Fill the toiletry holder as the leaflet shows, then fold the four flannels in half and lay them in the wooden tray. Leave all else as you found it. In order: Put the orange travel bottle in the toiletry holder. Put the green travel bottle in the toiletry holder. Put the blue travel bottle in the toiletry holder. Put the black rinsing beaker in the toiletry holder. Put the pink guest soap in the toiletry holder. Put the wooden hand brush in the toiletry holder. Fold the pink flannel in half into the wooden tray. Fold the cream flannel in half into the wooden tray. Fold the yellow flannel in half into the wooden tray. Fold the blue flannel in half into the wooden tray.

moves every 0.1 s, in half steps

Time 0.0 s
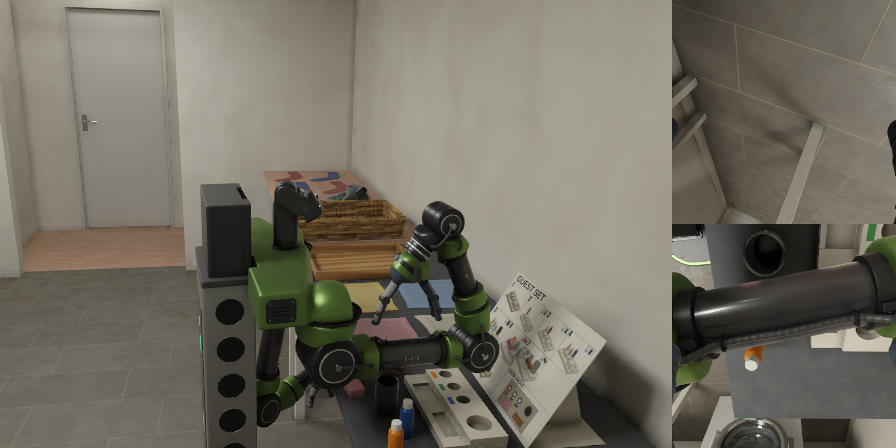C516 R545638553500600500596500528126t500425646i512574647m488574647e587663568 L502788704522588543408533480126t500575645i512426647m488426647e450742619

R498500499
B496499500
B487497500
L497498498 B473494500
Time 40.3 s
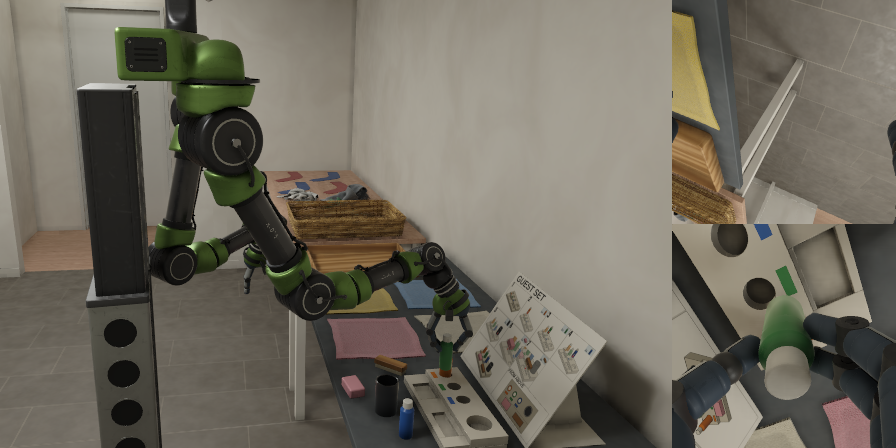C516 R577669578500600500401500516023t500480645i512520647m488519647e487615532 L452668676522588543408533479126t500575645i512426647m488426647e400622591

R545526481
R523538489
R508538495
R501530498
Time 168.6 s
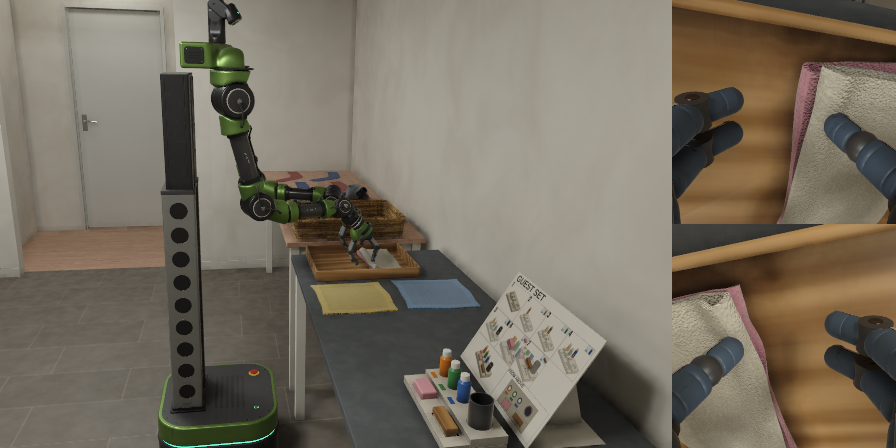C516 R533688792513599503401513491050t500466645i512533647m488533647e433624749 L524687842513599503596486526049t500534645i512467646m488467646e415625845

R470452496498500508500 L471452494499500506500
R473448495498500508500 L473448495498500508500
R474440496498500508500 L473440495499500509500
R474432496499500509500 L474432496499500509500
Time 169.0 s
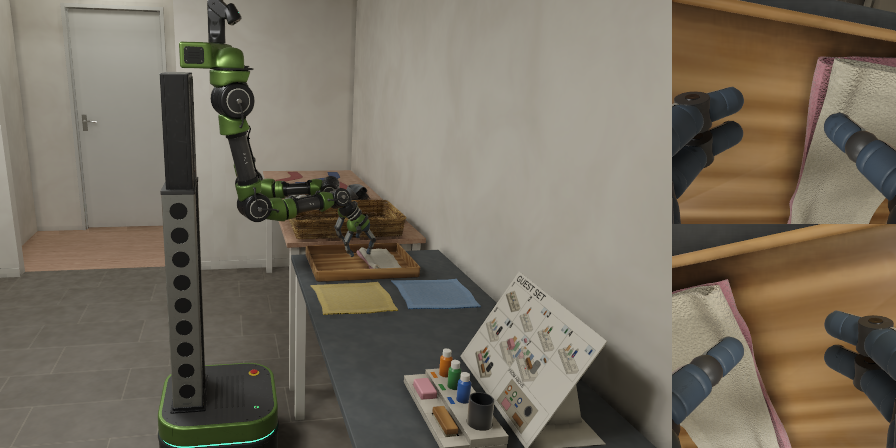C516 R528679792509600502401509491050t500466645i512533647m488533647e430625748 L520678841509600502596490526050t500534645i512467646m488467646e412625845

R474424496499500509500 L475424494499500509500
R474420496499500509500 L475420494498500508500
R475420494498500508500 L475420494498500508500
R475422494498500508500 L475424494498500508500
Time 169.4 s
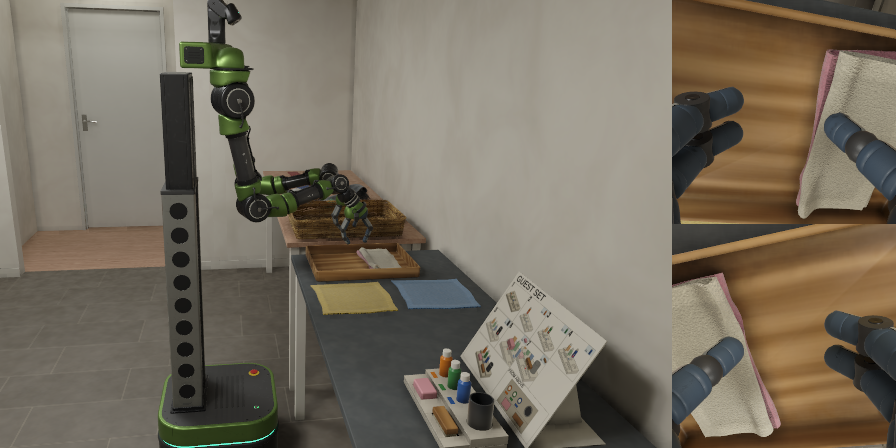C516 R524666791504600501400504491050t500466645i512533647m488533647e430625747 L516665840505600501596495526050t500534645i512467646m488467646e411625845

R479430496498500508500 L477432495499500509500
R480440497498500508500 L482440496499500509500
R485456498 L485454498
R489468498500500504500 L489468498
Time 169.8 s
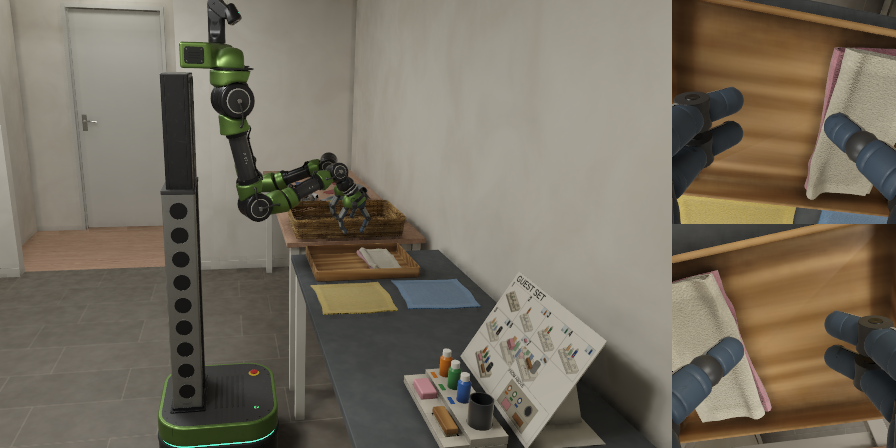C516 R521657790500600500400500491050t500466645i512533647m488533647e431625748 L513656840501600501597499526050t500534645i512467646m488467646e413625845

L491482499
hold
hold
R498498499
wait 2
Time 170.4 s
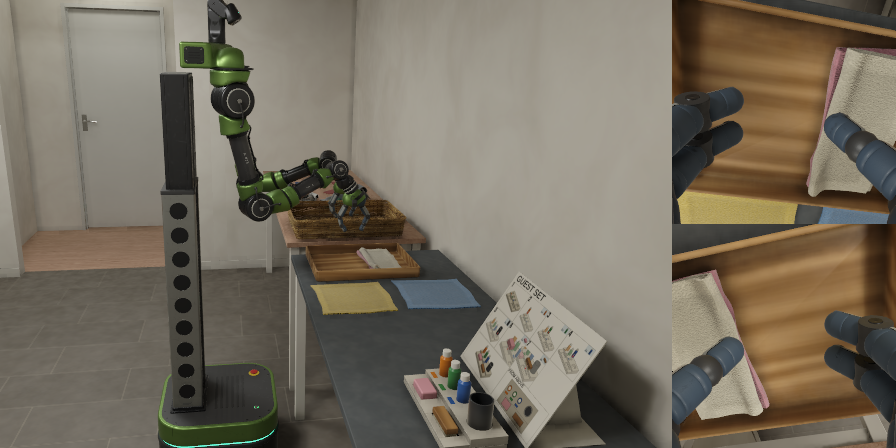C516 R521655790499600500400499491050t500466645i512533647m488533647e432625748 L512654840500600501597499526050t500534645i512467646m488467646e413625845

B500497500
B500490501
B499478502
L500498493 B498466503
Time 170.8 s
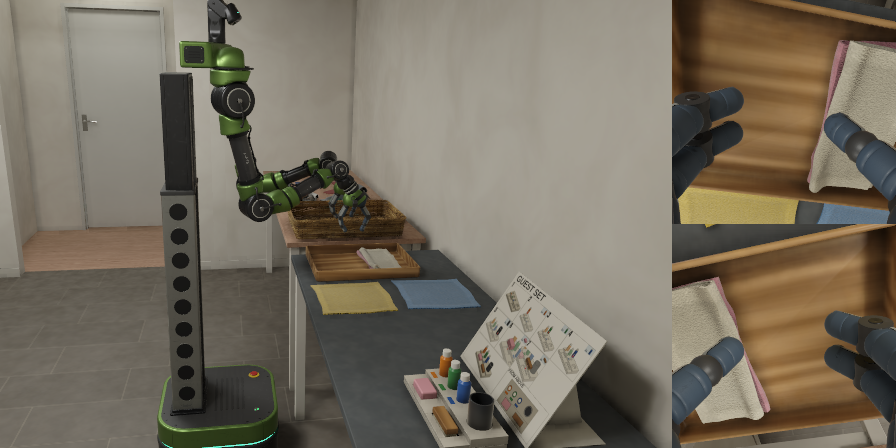C516 R522655787500600499400500491050t500466645i512533647m488533647e432625745 L512655836500600500596500527050t500534645i512467646m488467646e414625841

B497455503
B497446504
B497439505
B497435505
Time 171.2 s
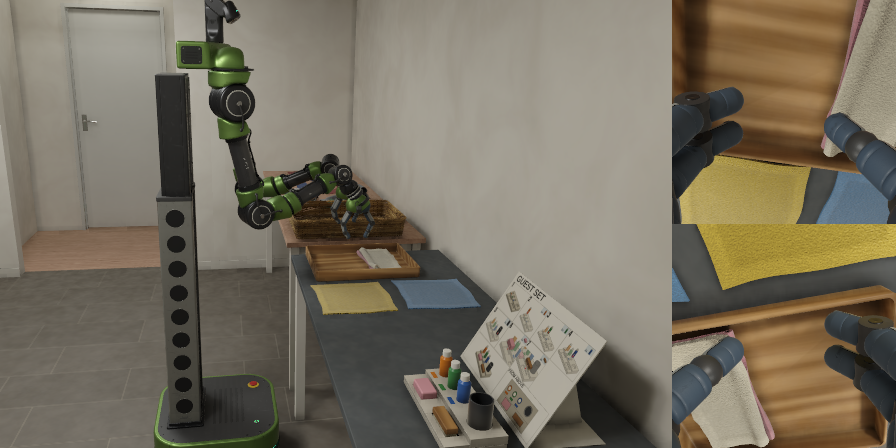C516 R524655764500600500401500490050t500466645i512533647m488533647e435625724 L515654813500600501596499528050t500534645i512467646m488467646e416625821

B497434505
B496434505
B496436506
B497440505
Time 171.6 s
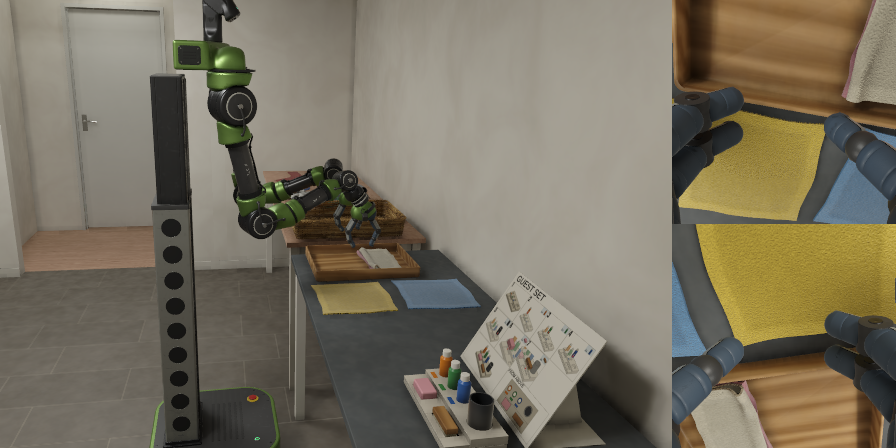C516 R528655740499600500401499488050t500466645i512533647m488533647e440625698 L518654789500600501596499529050t500534645i512467646m488467646e418625794

B498446504
B498454503
B498465503
B499476502
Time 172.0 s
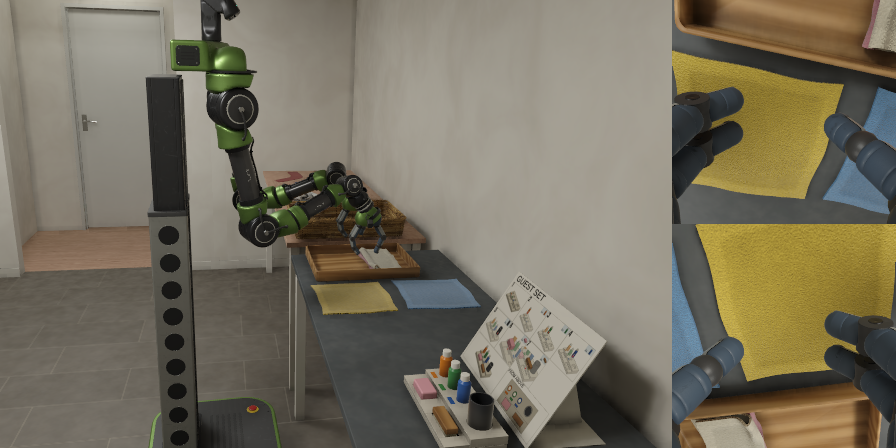C516 R531655723499600501401499487050t500466645i512533647m488533647e443625679 L520654771500600501595499530050t500534645i512467646m488467646e421625775

B499488501
hold
hold
hold
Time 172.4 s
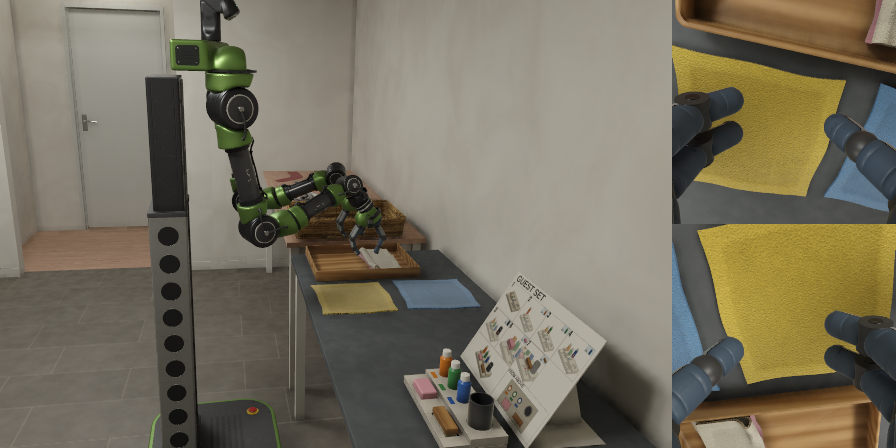C516 R531655723500600500401500487050t500466645i512533647m488533647e444625676 L520654771500600501595499530050t500534645i512467646m488467646e421625772

hold
R499500494
hold
hold
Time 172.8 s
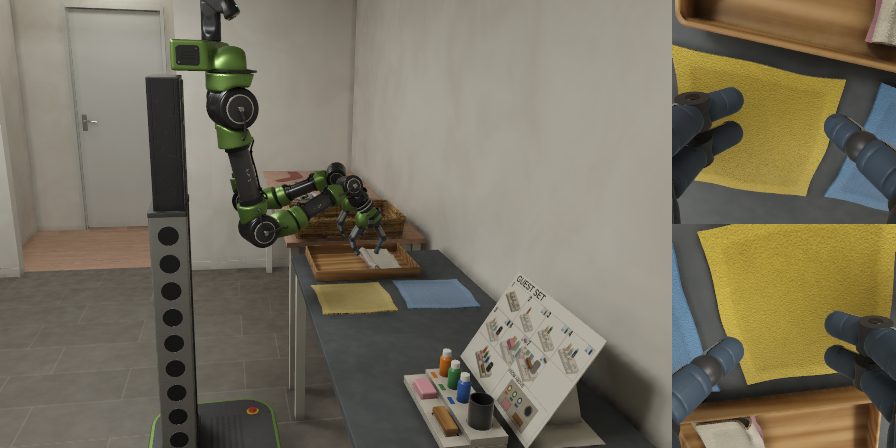C516 R531655722499600500401499487050t500466645i512533647m488533647e443625676 L520654771500600501595499530050t500534645i512467646m488467646e421625772

hold
hold
R497506498 L497506498
R495514492 L495514492
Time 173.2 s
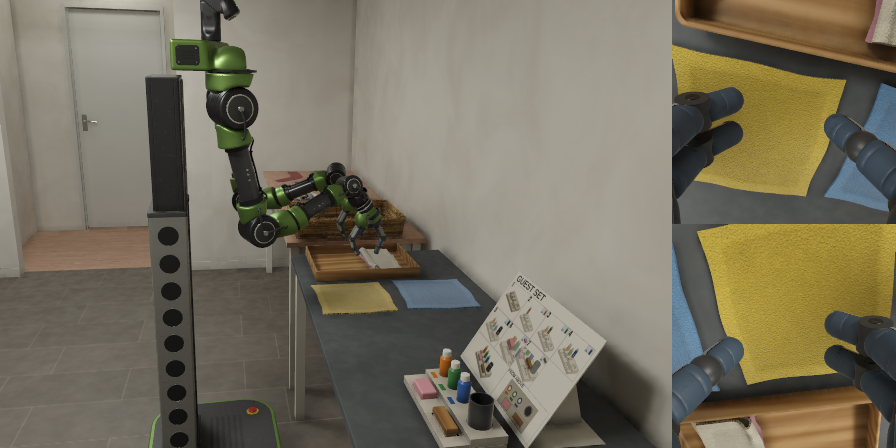C516 R531656722500600500401500487050t500466645i512533647m488533647e443625676 L520655771500600501595499530050t500534645i512467646m488467646e421625772

R492528486 L492528486
R489540479 L491540480
R485554474 L487554476
R483562471 L484564472
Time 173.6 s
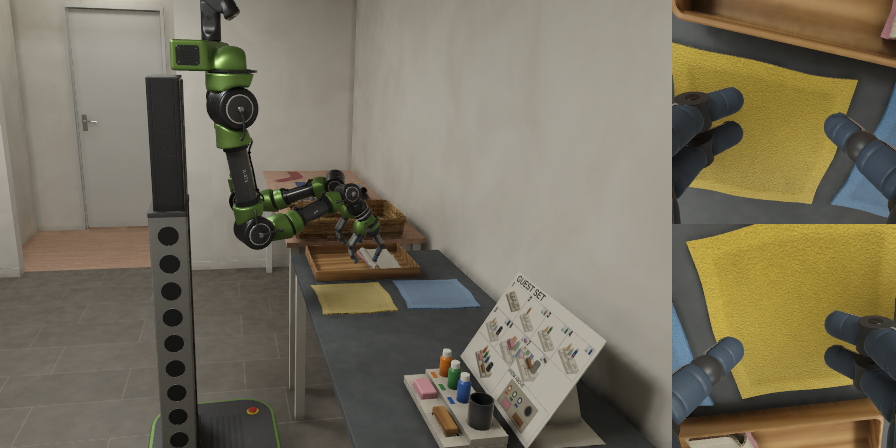C516 R529663719499600500401499487050t500466645i512533647m488533647e440626674 L519662767500600501595500530050t500534645i512467646m488467646e419625772

R482568468500502500500 L484568469500502500500
R482572468 L484570469
R480572467 L485572467
R482572468 L484572469
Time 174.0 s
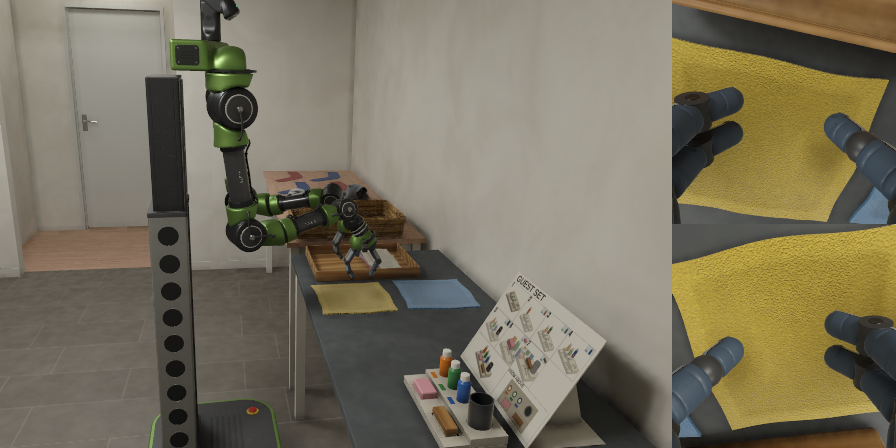C516 R526675713499600500401499488050t500466645i512533647m488533647e435626670 L516674762500600501596500529050t500534645i512467646m488467646e415626772

R480570467 L486572470
R484568469 L486568470
R485564474 L489564477
R490558482 L490558482
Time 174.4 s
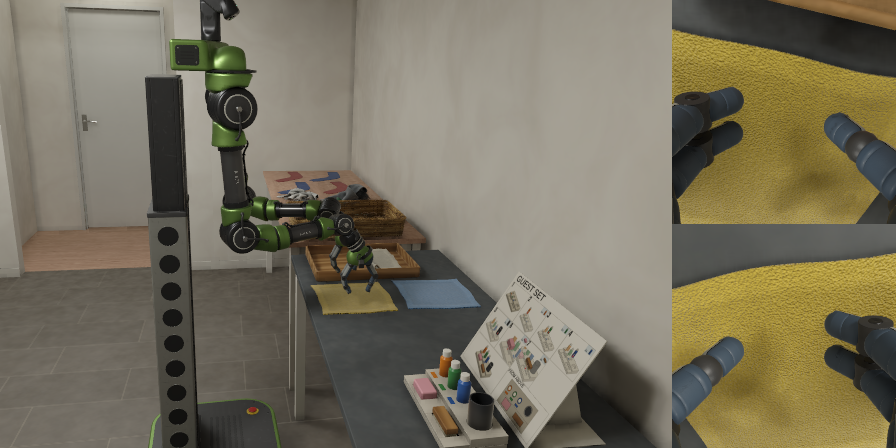C516 R524686708499600500401499488050t500466645i512533647m488533647e430627668 L514686757500600501596500529050t500534645i512467646m488467646e414626771

R492554490 L494554491
R495550497 L498552496
R498546499 L498546499
R498540499 L497540501
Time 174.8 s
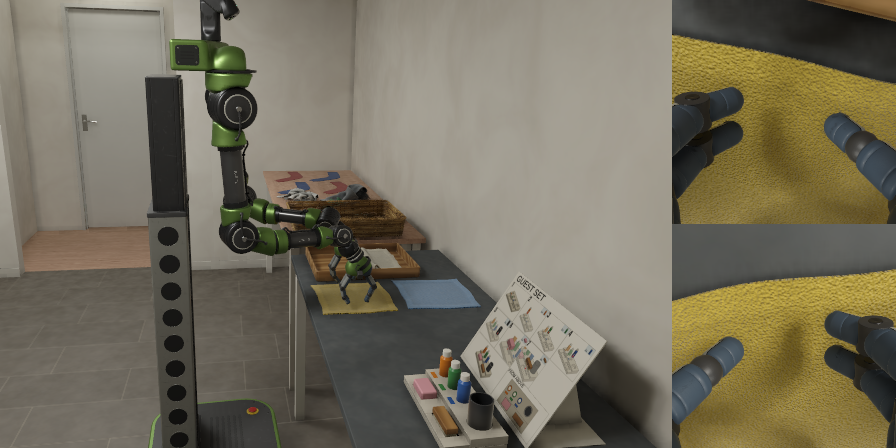C516 R524694708499600500401499488050t500466645i512533647m488533647e430627667 L514694757500600501596500529050t500534645i512467646m488467646e414626771

R498532499 L497530501
R497522501 L497522501
R497516501 L498516499
R497512501 L500514500
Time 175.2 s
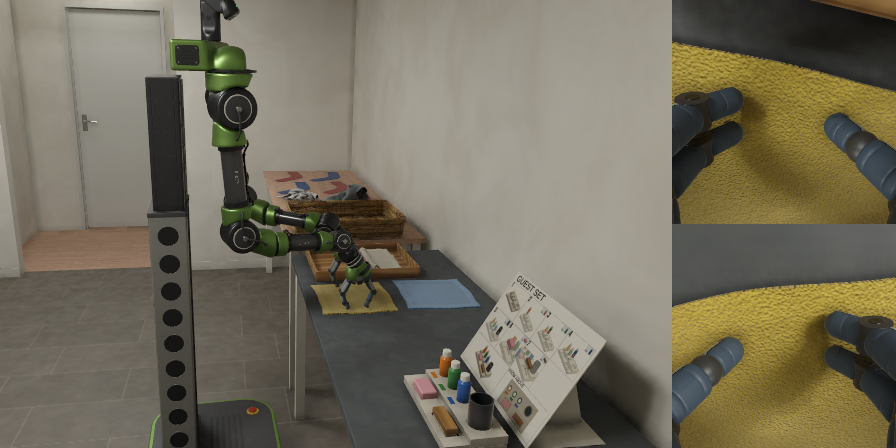C516 R524699708499600500401499488050t500466645i512533647m488533647e430627668 L514698757500600501596500529050t500534645i512467646m488467646e415626771

R497512501 L500512500
R500512500 L499510502
L497508501
R498506499500502500500
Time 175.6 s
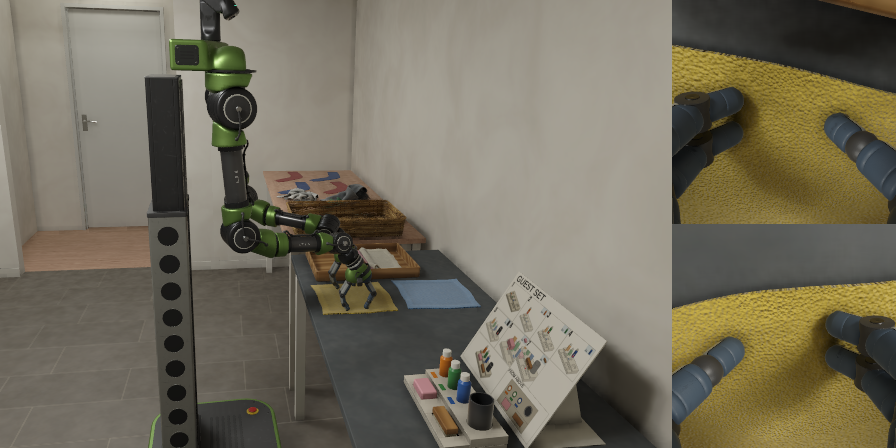C516 R524700708499600500401499488050t500467645i512533647m488533647e431627668 L514700757500600501596500529050t500534645i512467646m488467646e415626771

L497502501500502500500
hold
hold
Li500499501
Rt500504500i500495500m500495500 Lt500495500i500504500m500504500
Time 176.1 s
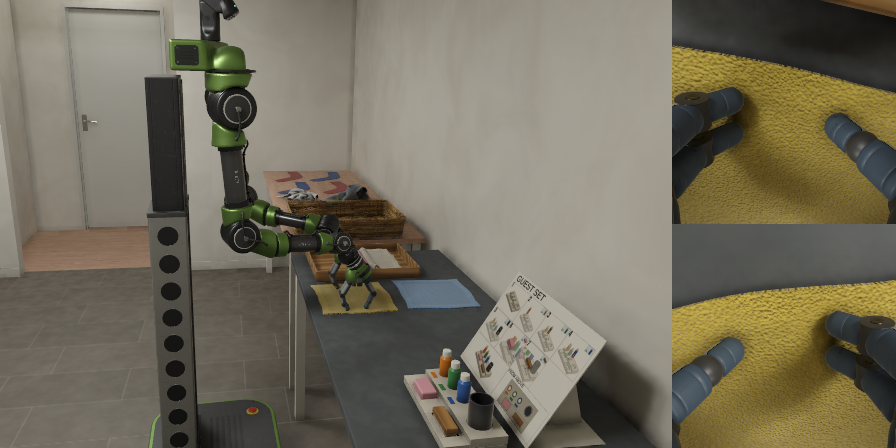C516 R524700708499600500401499489050t500467645i512533647m488533646e431627668 L514700757500600501596500529049t500534645i512468647m488467646e415626771

Li500505500
Rt500505500 Lt500495500m500505500
Ri500495500m500495500 Lt500495500i500505500
Rt500500501m500495500 Lt500495500i500505500m500505500
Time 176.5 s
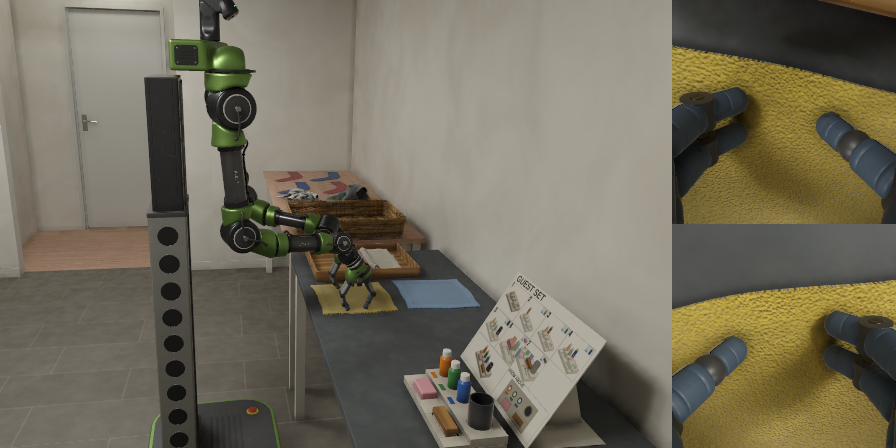C516 R524700708499600500401499489047t500468645i512533647m488532647e431627668 L514700757500600501596500529041t500528645i512470647m488470646e415626771

Rt500501500i500499500m500499500 Lt500495500i500505500
Rt500509498i500493499m500493499 L500502500t500495500i500505500m500505500
Rt500517495i500487497m500487497 Lt500495500i500506500m500505500
Rt500523492i500481495m500481495 Lt500495500m500505500
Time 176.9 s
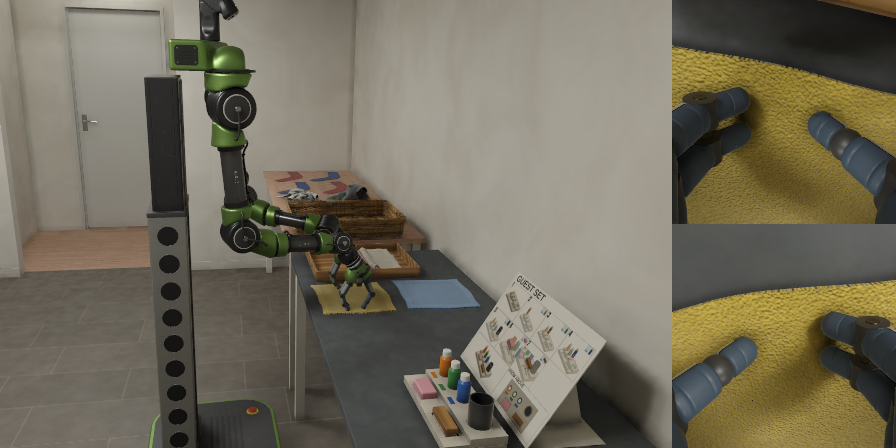C516 R523701708499600500401499489032t500479643i512528646m488527646e431627668 L514700757500600501596500529034t500523646i512471647m488473647e415626771

R500504500t500518494i500482496m500482496 Lt500495500i500502499m500505500
R502502501t500512497i500485497m500485497 Lt500495500m500506500
Rt500508499i500488498m500490498 Lt500495500
Rt500507499i500490498m500491498 Lt500494500i500501500m500502499
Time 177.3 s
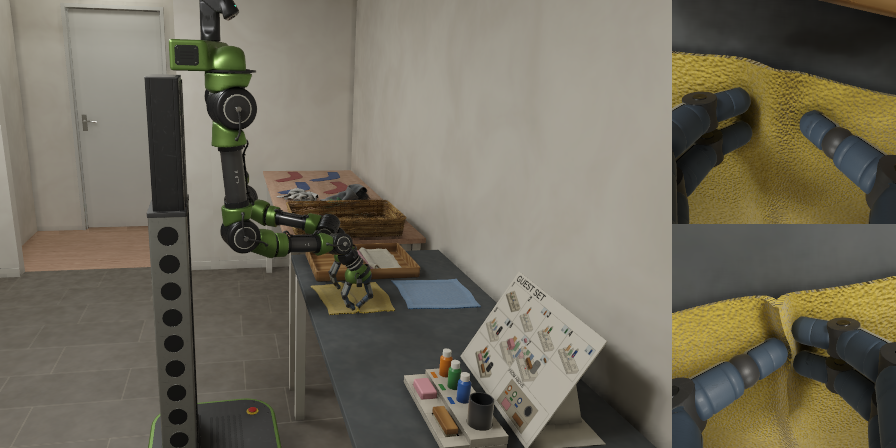C516 R523701708499600500401499489001t500494639i512512643m488512643e431627668 L514700757500600501596500529029t500518646i512471647m488473648e415626771

Rt500507498i500491498m500491498 Lt500494500
Rt500507498i500492498m500491498 Lt500494500
Rt500508498i500491498m500490498 Lt500494500m500501500
Rt500508497i500491497m500490497 Lt500493500
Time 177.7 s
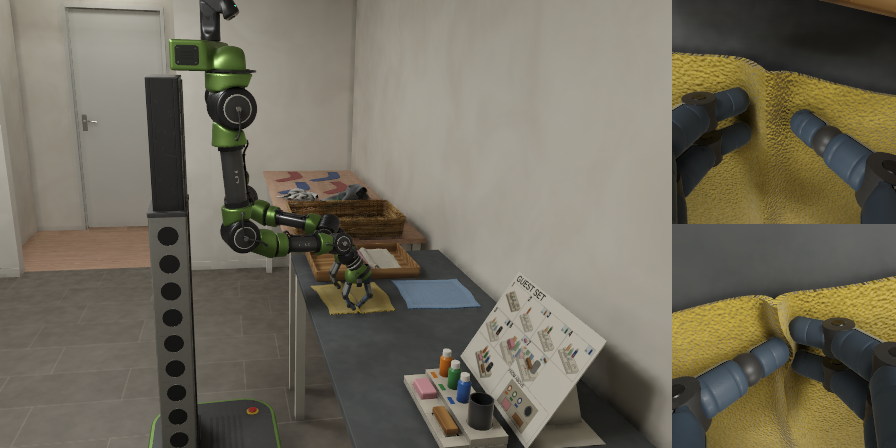C516 R523701708499600500401499489000t500494640i512511644m488511644e431627668 L514700757500600501596500529023t500512646i512471647m488472647e415626771

Rt500509496i500490496m500489496 Lt500493499
Rt500510496i500489497m500488496 Lt500493499
Lt500493499
Ri500489496 Lt500494500
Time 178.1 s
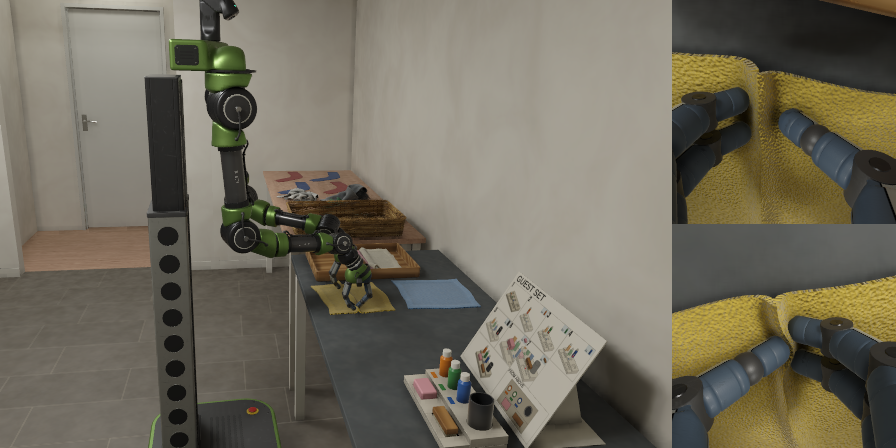C516 R523701708499600500401499489000t500495641i512511645m488511645e431627668 L514700757500600501596500529016t500505646i512471647m488472647e415626771

Rt500511495i500488495m500487495 Lt500493496i500507498m500507498
Lt500486492i500514497m500514497
Lt500481488i500519495m500520495
Lt500486491
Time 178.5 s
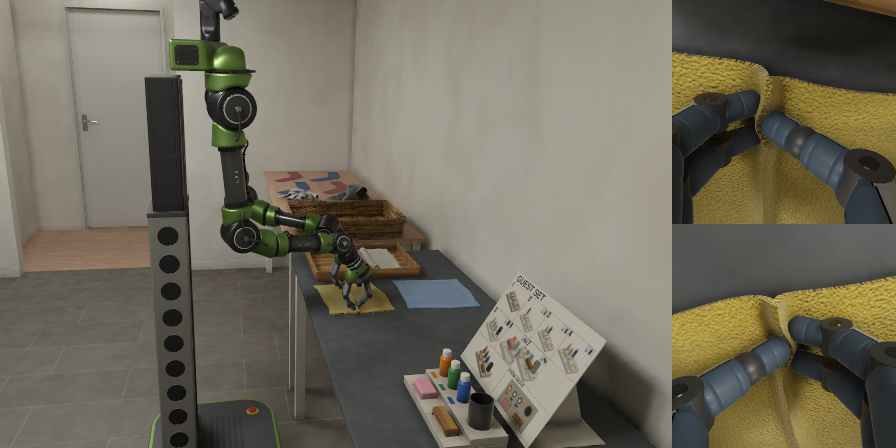C516 R523701708499600500401499489000t500495641i512511645m488510645e431627668 L514701757500600501596500529000t500496641i512479645m488479645e415626771

Lt500488493i500513497m500514496
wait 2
R500496500 L499492502t500487492i500513496m500514495
R500488500 L499486502
R498478499i500487495 L499476502
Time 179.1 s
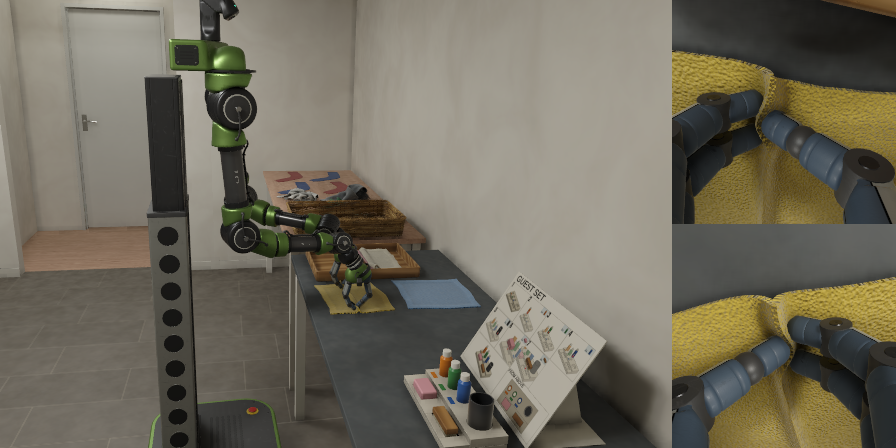C516 R524700708499600500401499489000t500495641i512510645m488510645e431627668 L514700757500600501596500529000t500495641i512480645m488480646e415626771

R498470499t500512494 L497470501
R497464498m500487495 L497464501
R497464498 L496464500
R498464499 L497464501
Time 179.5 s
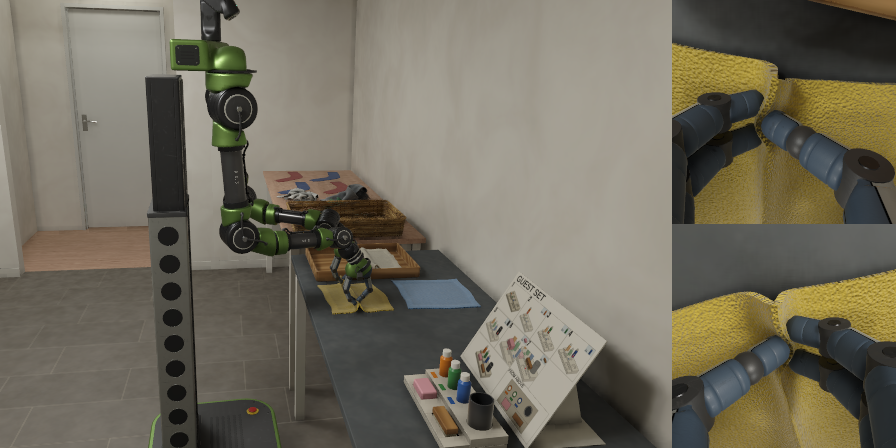C516 R524695708499600500401499489000t500494642i512510645m488509645e430627667 L514695757500600501596500529000t500495641i512480645m488480645e414626771

R498464499 L498464499
R500462500 L500462500
R498458499t500513494 L498458499
R498448499 L497448501
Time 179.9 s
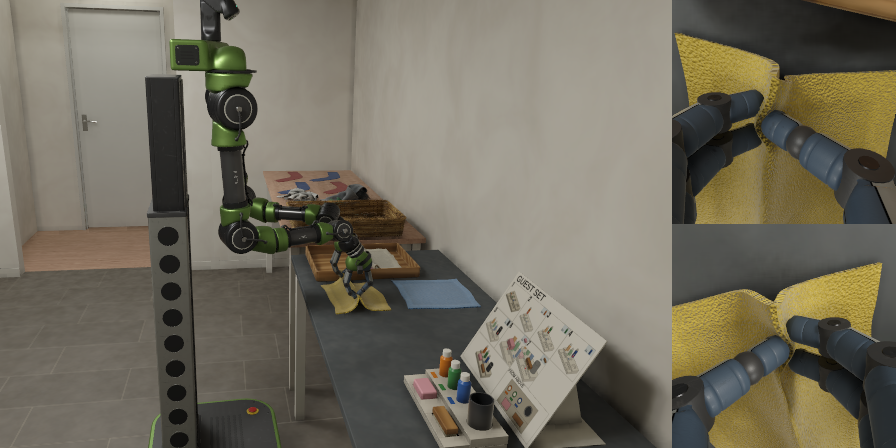C516 R524689708499600500401499489000t500494642i512510645m488509645e429627667 L514688757500600501596500529000t500495641i512480645m488480645e413626771

R498438499m500487494 L497438501
R500430500i500487494 L497430501
R500428500 L497428501
R499428502 L497428501
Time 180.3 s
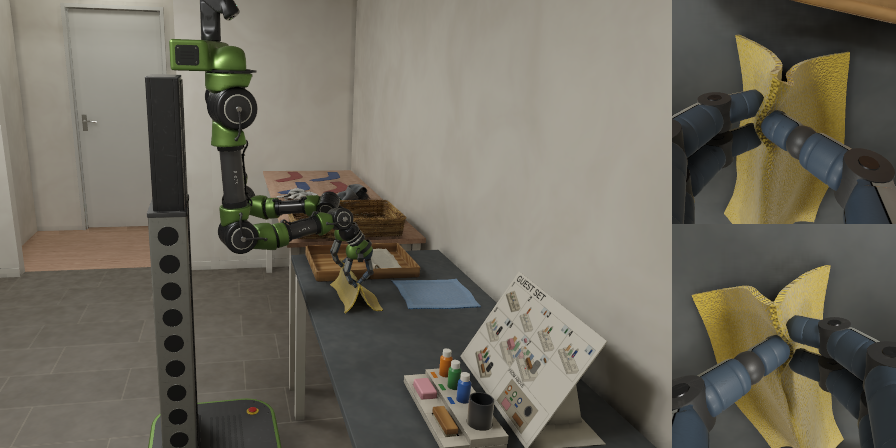C516 R524678708499600500401499489000t500495642i512510645m488510645e429627667 L514678757500600501596499529000t500495641i512480645m488480645e413626771

R500430504 L498430503
R499434509 L499434509
R501438514 L501440514
R502444520 L501444522
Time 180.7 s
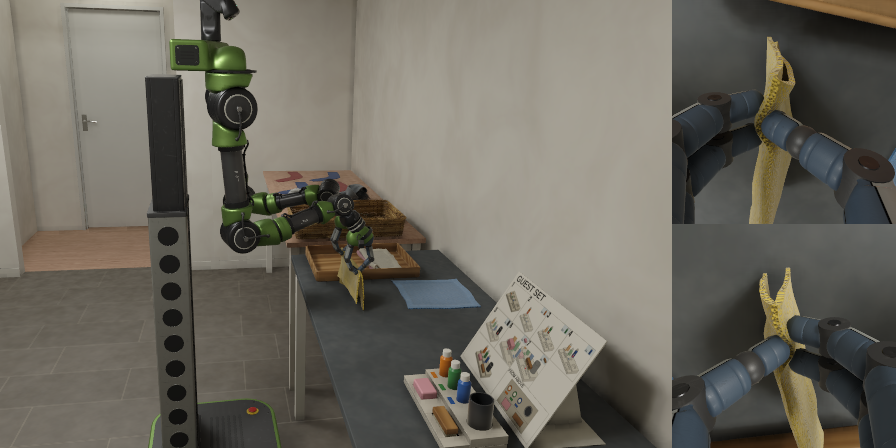C516 R524668709499600500401499489000t500495642i512510645m488510645e431627668 L514668757500600501596500529000t500495641i512480645m488480645e414626771

R501448524 L500448526
R502450527 L501450529
R500454526 L501454529
R503462523 L500462523
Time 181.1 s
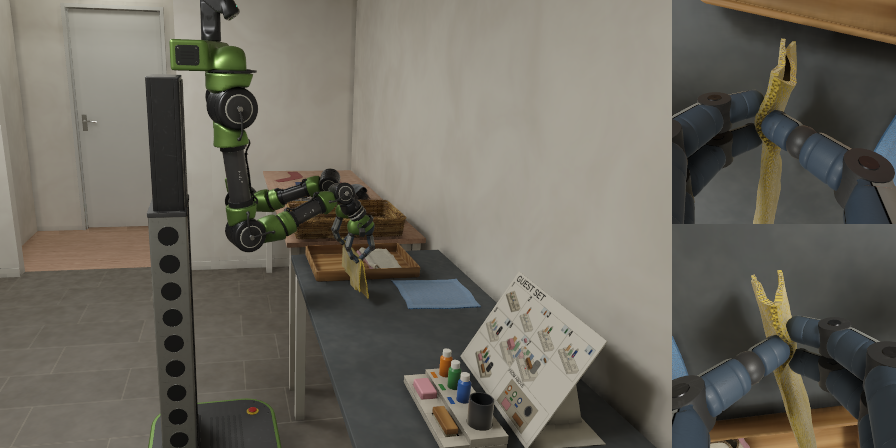C516 R524658713499600500401499489000t500495642i512510645m488510645e435626671 L515658762500600501596500529000t500495641i512480645m488480645e416626772

R500472516 L500472516
R499484509 L499484509
hold
hold
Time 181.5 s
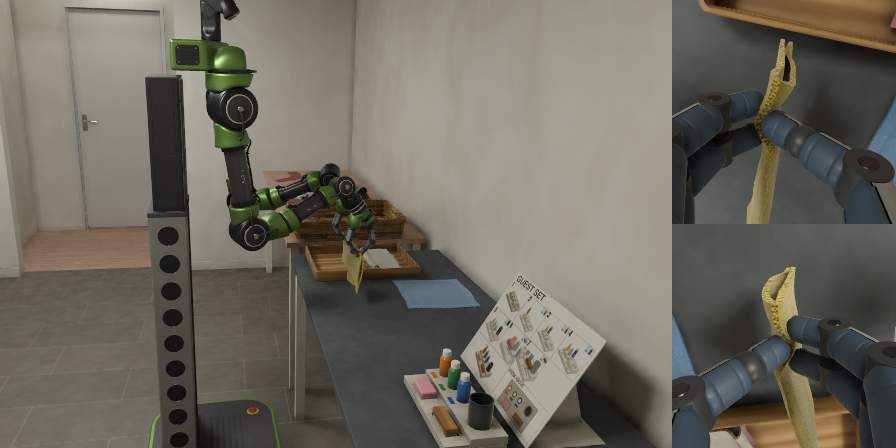C516 R525655716499600500401499489000t500495642i512510645m488510645e437626672 L515655764500600501596500529000t500495641i512480645m488480645e417626772

hold
hold
hold
hold
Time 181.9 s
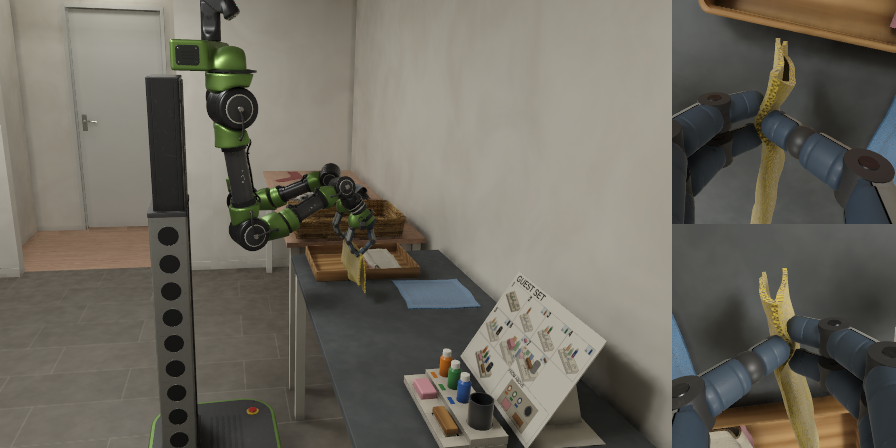C516 R525655716499600500401499489000t500495642i512510645m488510645e437626672 L515655764500600501596500529000t500495641i512480645m488480645e417626772

hold
hold
hold
hold
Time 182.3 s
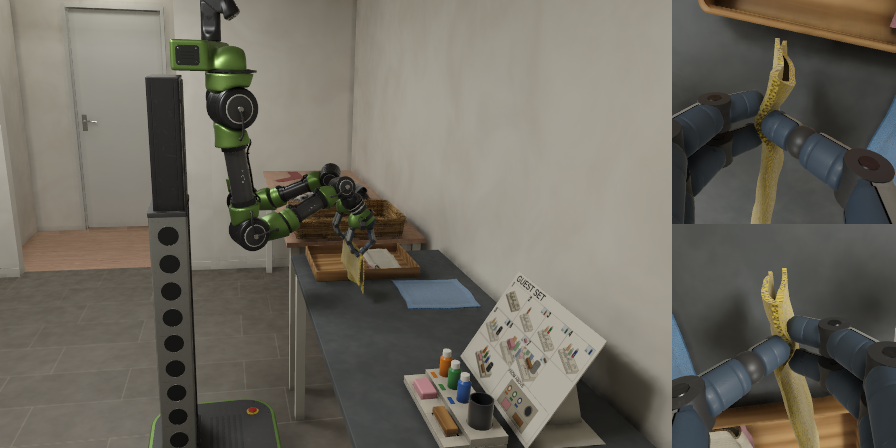C516 R525655716499600500401499489000t500495642i512510645m488510645e437626672 L515655764500600501596500529000t500495641i512480645m488480645e417626772

hold
hold
B499503500
B498510499
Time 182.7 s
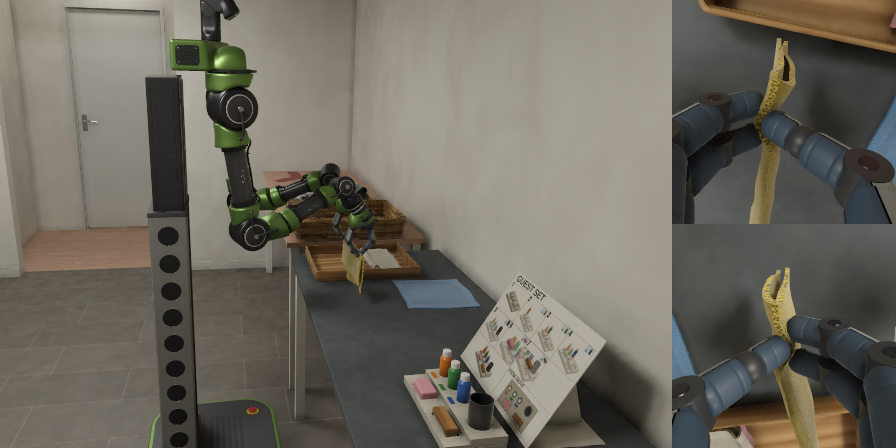C516 R525655716499600500401499489000t500495642i512510645m488510645e437626672 L515655764500600501596500529000t500495641i512480645m488480645e417626772

B496522498
B494534497
B491545497
B489554496
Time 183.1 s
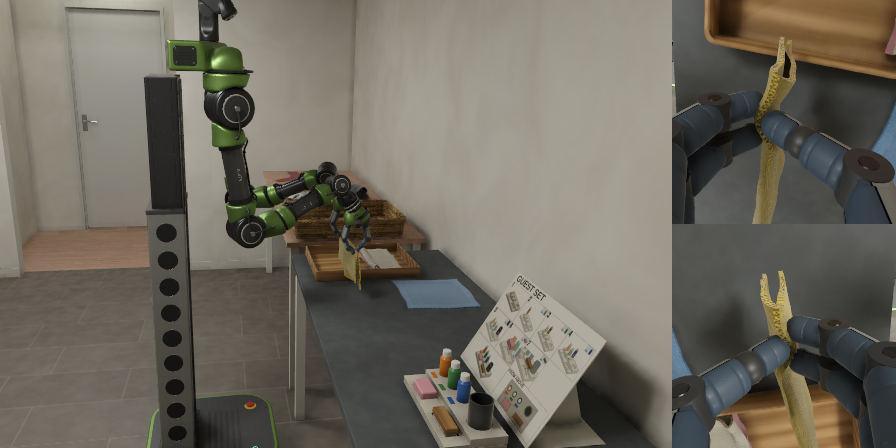C516 R520655726499600500401499490000t500495642i512510645m488510645e432626683 L511655774500600501596500528000t500495641i512480645m488480645e412626783

B488561495
B488565495
B487566495
B487566495
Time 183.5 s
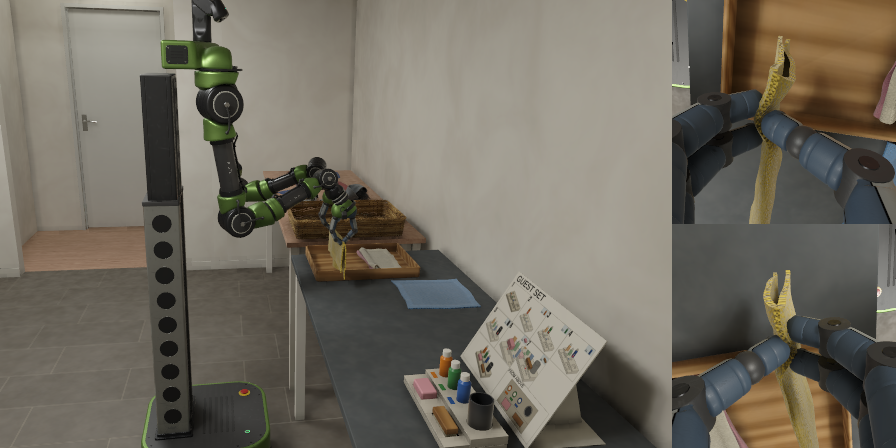C516 R509655749499600500400499491000t500495642i512510645m488510645e421626707 L500655798500600501596500527000t500495641i512480645m488480645e403626807

B487564495
B489560496
B490553496
B491544496
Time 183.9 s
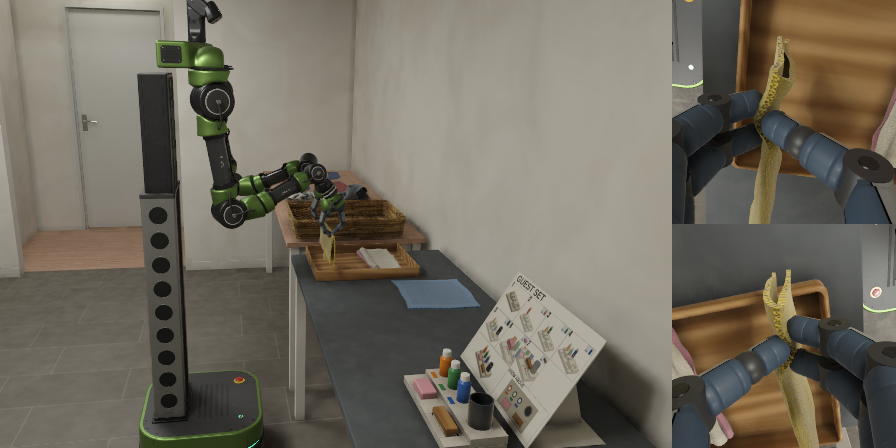C516 R500655772499600500400499492000t500495642i512510645m488510645e411626730 L491654821500600500597500525000t500495641i512480645m488480645e394626831

B493534497
L500498493 B496523498
B498511499
hold
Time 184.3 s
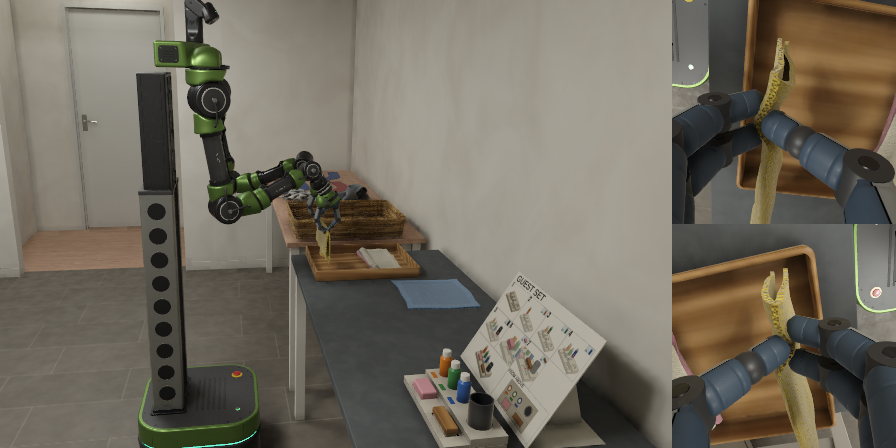C516 R496655781499600500400499493000t500495642i512510645m488510645e406626740 L488654830500600500597500525000t500495641i512480645m488480645e391626840

hold
hold
hold
hold
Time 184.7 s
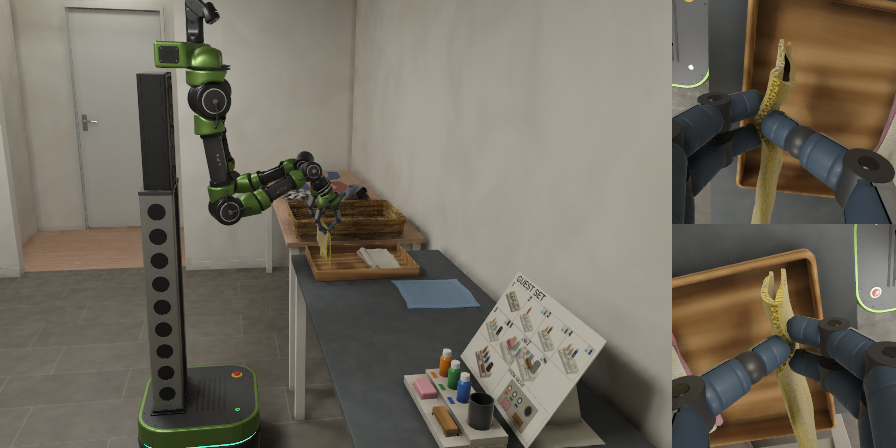C516 R496655779499600500400499493000t500495642i512510645m488510645e406626740 L488655828500600501597500525000t500495641i512480645m488480645e390626840

hold
hold
hold
hold
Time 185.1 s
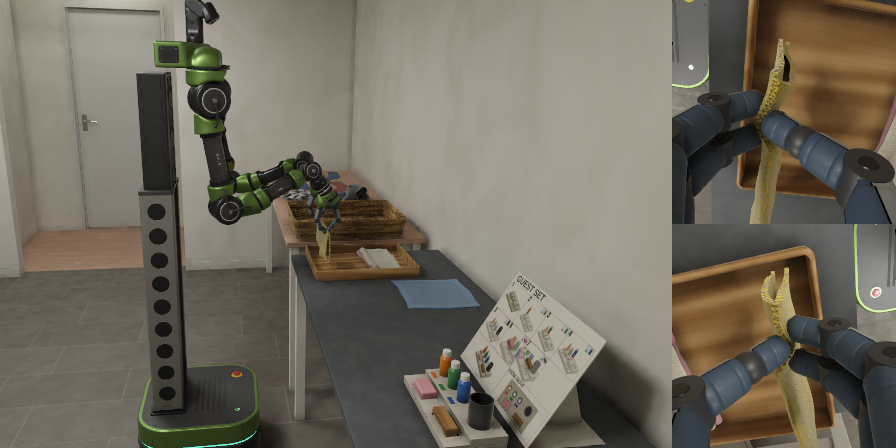C516 R496655780499600500400499493000t500495642i512510645m488510645e406626740 L488655829500600501597500525000t500495641i512480645m488480645e390626840

hold
hold
R497498501
R494500501 L494500501
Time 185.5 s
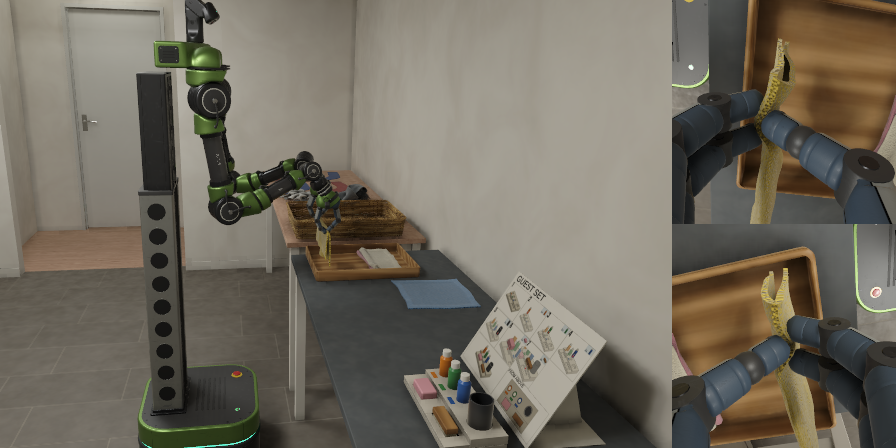C516 R496655780499600500400499493000t500495642i512510645m488510645e406626740 L488655829500600501597500525000t500495641i512480645m488480645e390626840

R491506504 L491504504
R484512507 L483512508
R477518511500498500500 L474518512500498500500
R472522516 L469524516
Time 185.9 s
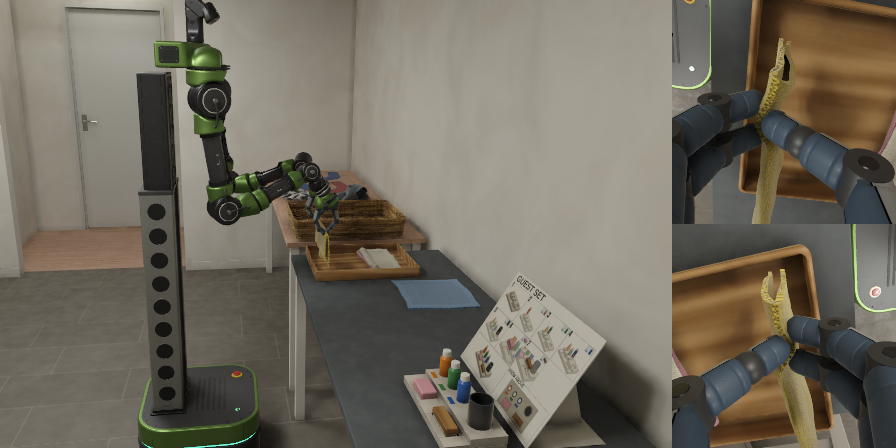C516 R494657781499600500400499493000t500495642i512510645m488510645e405626739 L486656830500600501597500525000t500495641i512480645m488480645e388626841

R469526516 L466526517
R472528516500498500500 L469528516
R479530511 L477530511
R487532506 L486532508
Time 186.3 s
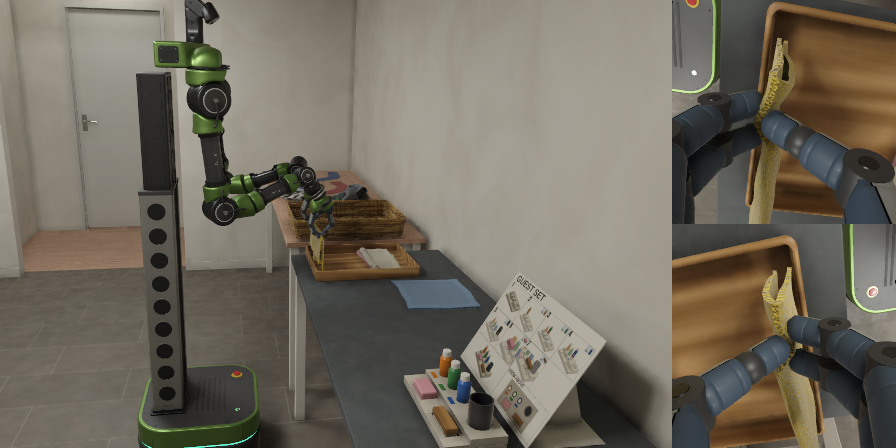C516 R490661784499600500400499491000t500495642i512510645m488509645e402627738 L481661833500600501597500526000t500495641i512480645m488480645e382627842

R493534503 L493532503
R502530501 L501530503500498500500
R511524502 L511524502
R521516504 L520518505
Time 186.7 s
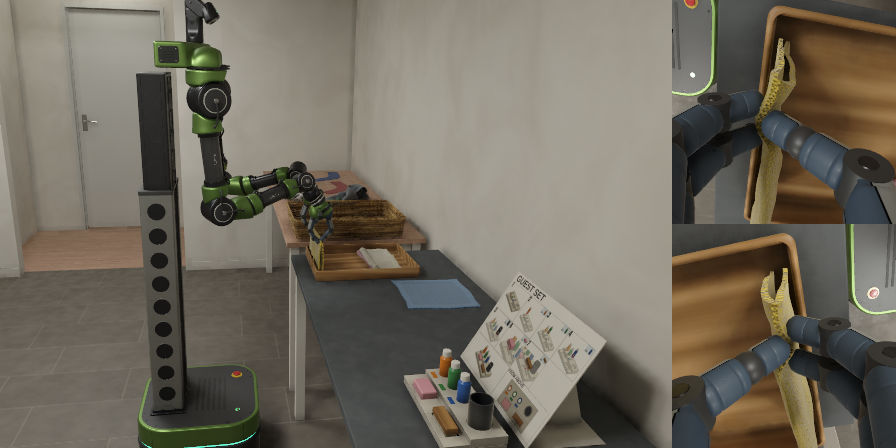C516 R490667784499600500400499491000t500495642i512510645m488509645e401627737 L481666833500600501597500526000t500495641i512480645m488480645e381627842

R527512505 L527512505
R530508504 L531508507
R532506505 L532504505
R530504504 L529504506
